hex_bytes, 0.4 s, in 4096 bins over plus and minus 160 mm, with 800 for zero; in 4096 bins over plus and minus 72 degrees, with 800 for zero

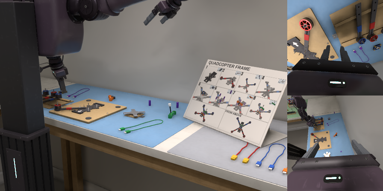R 52 52 1501, -57 63 53, 66 -2 75, 110. L -426 400 1596, 12 97 22, -47 -14 87, 33. Base. Camera 494, 0 26 96, 100 1 0

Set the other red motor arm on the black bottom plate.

8017FA7FE8008008000009DBC8786384488F63CB28800800800
